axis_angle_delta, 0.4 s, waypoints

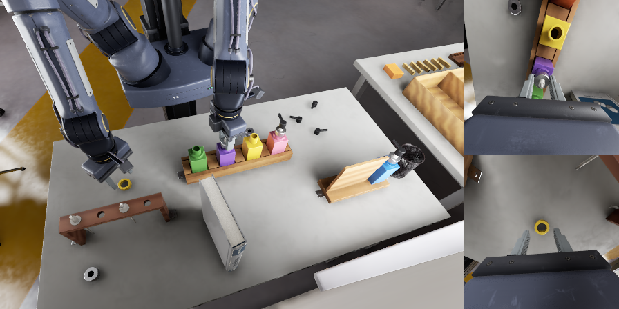R 391 -322 51, 0 0 -100, 55 -83 0, 50. L 448 -17 129, 0 0 -100, 100 3 0, 30. Base. Camera 826 -215 693, -48 28 -83, 44 90 5

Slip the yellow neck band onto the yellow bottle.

right position: 0.0 0.0 0.0
left position: 0.0 0.0 -0.3; rotation: 0.00 0.00 -1.00 54.4; gripper: 2.0
base: 0.0 0.0 0.0
